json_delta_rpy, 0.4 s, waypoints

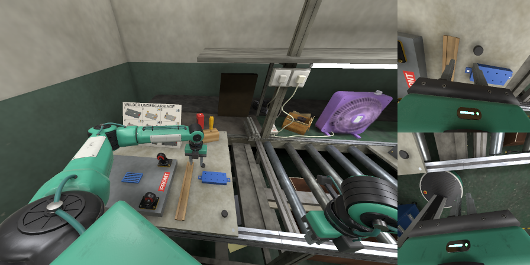R 382 -179 185, 0 0 -100, 51 -86 0, 13. L 535 299 65, -1 0 -100, 43 -90 0, 44. Base. Camera 116 31 642, 69 41 -59, 51 -86 0

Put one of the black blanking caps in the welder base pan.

{"right": {"position": {"x": -0.1, "y": -0.1, "z": 0.1}}, "left": {"position": {"x": 40.3, "y": -17.2, "z": -3.5}, "rotation": {"roll": 0.0, "pitch": -0.4, "yaw": -0.1}}}
